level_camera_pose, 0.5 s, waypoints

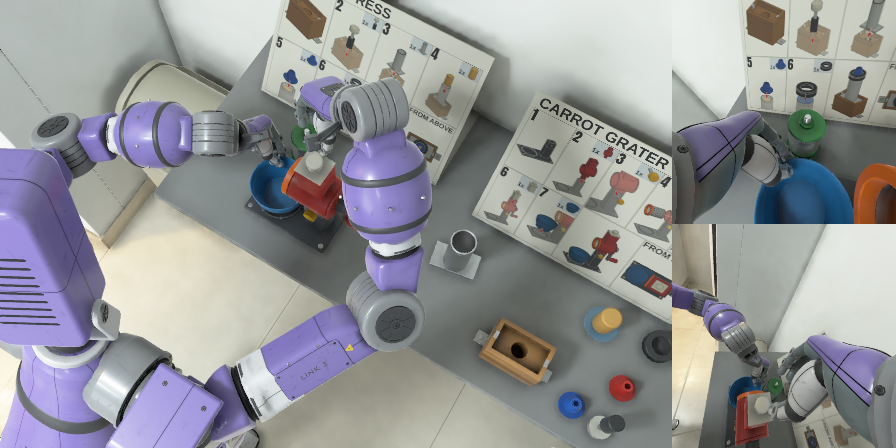R -43 1010 515, -12 99 -11, -42 5 91, 43, tips 15 18 125, 24 75 125, 6 75 125, -10 40 66. L -126 1296 607, 38 88 -28, -3 -29 -96, 0, tips 15 -38 124, 24 -51 125, 5 -51 125, -10 -42 56. Base. Camera 1369, -1 94 34, 100 1 0
R489753379488599489458505591043t500500500i500500500m500500500r500500500 L468824402538588472497471404000t500500500i500500500m500500500r500500500 B500500500

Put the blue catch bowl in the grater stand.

Rr500500499 L468828402540587472496470405000t501486495i499505498m500507496r500501500
